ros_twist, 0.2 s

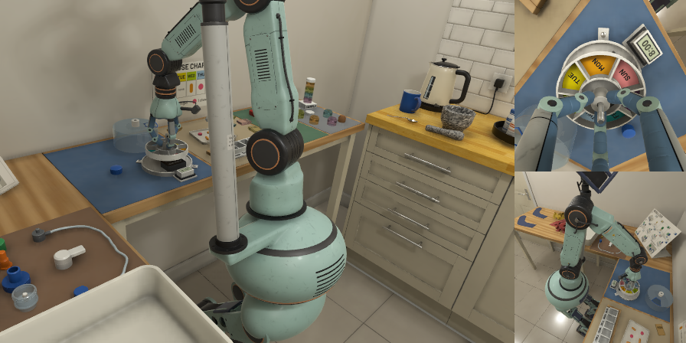R 325 104 79, 1 -1 -100, -32 95 -1, 20, tips 0 -17 146, 16 9 145, -15 9 145. Base. Camera -640 677 582, 62 -63 -47, -68 -73 10

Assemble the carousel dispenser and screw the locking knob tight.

twist: {linear: {x: 0.000, y: 0.000, z: -0.024}, angular: {x: 0.00, y: 0.00, z: 0.00}}
gripper: {position: 0.005}
thumb: {thumb_x: 0.000, thumb_y: 0.000, thumb_z: 0.000}
index: {index_x: 0.000, index_y: 0.000, index_z: 0.000}
middle: {middle_x: 0.000, middle_y: 0.000, middle_z: 0.000}
cmd_vel: {linear: {x: 0.000, y: 0.000}, angular: {z: 0.00}}
